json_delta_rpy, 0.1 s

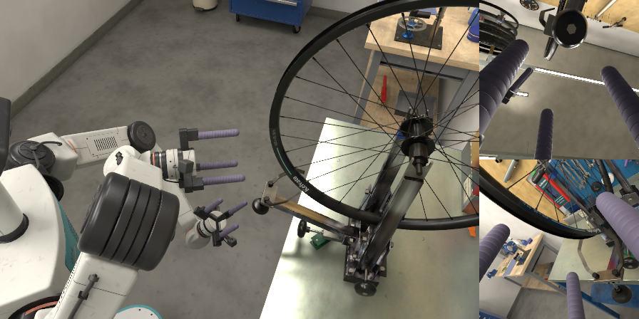R 529 6 400, 96 -26 -3, -26 -96 2, 104. L 556 81 68, 43 -35 83, 88 36 -31, 88. Camera 279 -540 1082, 28 59 -75, 91 -42 1

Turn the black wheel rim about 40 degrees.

{"right": {"position": {"x": -0.7, "y": -0.1, "z": -0.1}, "rotation": {"roll": 0.1, "pitch": 0.1, "yaw": 0.1}}}
